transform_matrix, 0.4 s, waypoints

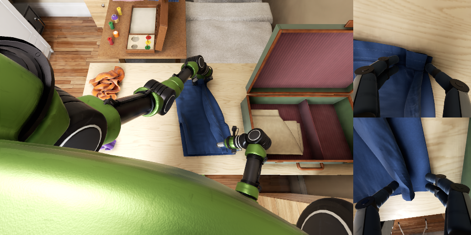R 351 -164 35, 4 -1 -100, 30 -95 2, 53, tips 0 -36 146, 12 34 147, -12 34 147. L 685 101 35, 11 9 -99, 49 -87 -3, 53, tips 0 35 145, 12 -34 147, -12 -35 147. Base. Head 22 69. Camera 85 20 939, 33 13 -93, 37 -93 0
right matrix: 0.953 0.300 0.042 0.351 0.300 -0.954 -0.005 -0.164 0.039 0.018 -0.999 0.035; gripper: 0.053; thumb: 0.000 -0.036 0.146; index: 0.012 0.034 0.147; middle: -0.012 0.034 0.147
left matrix: 0.862 0.494 0.112 0.685 0.486 -0.869 0.094 0.101 0.144 -0.026 -0.989 0.035; gripper: 0.053; thumb: 0.000 0.035 0.145; index: 0.012 -0.034 0.147; middle: -0.012 -0.035 0.147
base: 0.000 0.000 0.000
head: 0.382 1.201

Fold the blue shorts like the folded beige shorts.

right matrix: 0.940 0.331 0.086 0.375 0.339 -0.934 -0.111 -0.207 0.044 0.134 -0.990 0.035; gripper: 0.054; thumb: 0.000 -0.037 0.146; index: 0.012 0.035 0.147
left matrix: 0.848 0.490 0.204 0.705 0.505 -0.863 -0.026 0.049 0.163 0.125 -0.979 0.037; gripper: 0.054; thumb: 0.000 0.036 0.145; index: 0.012 -0.035 0.147; middle: -0.012 -0.034 0.147
head: 0.381 1.201
